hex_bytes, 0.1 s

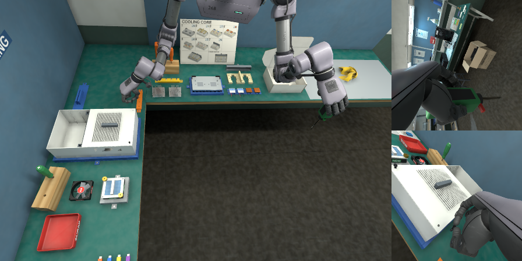R -278 887 744, 0 100 0, -91 0 -42, 0, tips 15 36 108, 21 53 110, 5 45 66, -12 42 58, -27 39 54. L 581 608 530, 57 82 5, -9 0 100, 35, tips 15 -22 124, 23 -72 126, 5 -72 125, -13 -72 121, -32 -68 109. Base. Camera 1067, 7 84 54, 100 -8 0

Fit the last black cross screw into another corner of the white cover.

838820833800800800FFF800800800800800800800800800800800800800800800800800800800800800CA0800800800800800800800800800800800800800800800800800800
